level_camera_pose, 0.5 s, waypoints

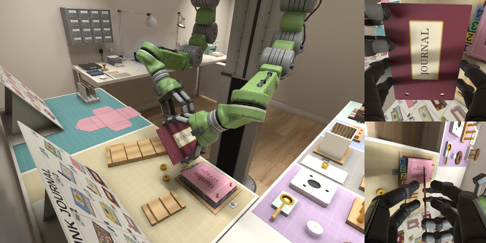R 20 329 595, 50 70 -50, 60 -70 -39, 17, tips 19 -17 147, 18 17 147, -18 17 147, -18 -17 146. L 7 358 513, -60 69 41, 49 72 -50, 111, tips 18 63 147, 18 -64 147, -18 -63 147, -18 63 147. Base. Camera 518, 2 49 87, 100 -5 0
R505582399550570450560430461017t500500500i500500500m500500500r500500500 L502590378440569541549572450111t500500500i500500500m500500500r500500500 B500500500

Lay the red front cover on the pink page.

R500577402547573450560432458015t500501500i500499500m500499500r500501500 L503591377440570540551571452096t500495501i500510502m500511502r500489502
